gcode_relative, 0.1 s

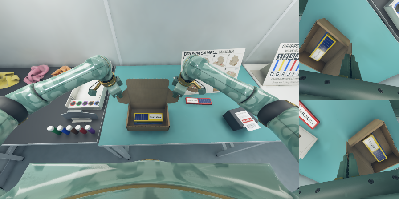R 462 -136 191, 11 15 -98, -89 45 -3, 2. L 458 158 193, 12 -15 -98, 86 51 2, 2. Base. Head 0 55. Camera 98 0 667, 57 0 -82, 0 -100 0

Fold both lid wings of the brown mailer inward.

T1 G91 G1 X-4.3 Y1.5 Z-0.3 A0.2 B-0.9 C-5.0 S0.0
T2 G91 G1 X-4.1 Y-1.9 Z-0.3 A-0.1 B-0.5 C5.1 S0.5
